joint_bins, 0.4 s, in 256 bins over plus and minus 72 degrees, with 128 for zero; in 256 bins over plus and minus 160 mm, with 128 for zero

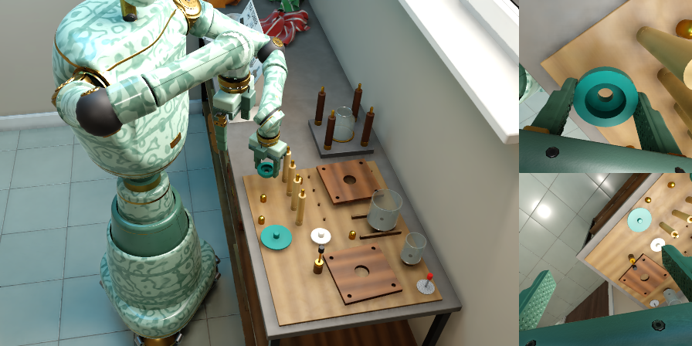R joints 133 37 -102 97 -101 122 -164, 430 -181 489, 0 0 -100, 0 100 0, 110. L joints 61 33 -85 105 91 -102 3, 396 122 83, 1 0 -100, 98 -19 1, 57. Torso joints 400. Base. Camera 860 -1058 1314, -27 66 -70, 91 41 3

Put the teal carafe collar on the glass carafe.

128 128 128 128 128 128 128 255 151 135 130 142 158 114 144 112 128 128 128 128
